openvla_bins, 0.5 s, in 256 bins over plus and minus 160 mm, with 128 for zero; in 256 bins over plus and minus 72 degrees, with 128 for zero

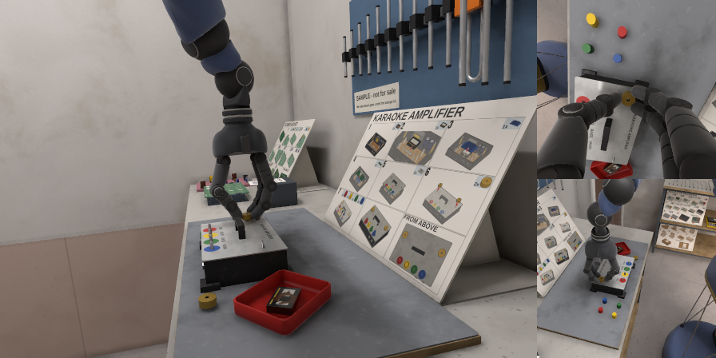R -48 63 692, 7 99 16, 94 -12 33, 14, tips 0 -19 177, 15 17 178, -15 18 178. Base. Camera 252, -7 -98 -16

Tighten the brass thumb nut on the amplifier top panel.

129 128 129 133 186 137 0 128 131 127 128 126 127 128 125 127 128 128 128
